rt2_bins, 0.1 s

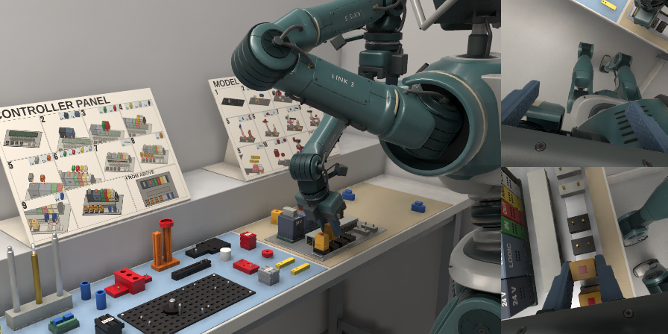R 339 -35 859, -10 -49 -86, -98 21 0, 27. L 165 154 1195, 0 0 -100, 0 -100 0, 110. Base. Camera -240 1248 1416, 52 -81 -28, -84 -54 0

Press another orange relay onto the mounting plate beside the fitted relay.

0 128 128 127 128 128 128 255 128 128 128 128 128 128 0 128 128 128
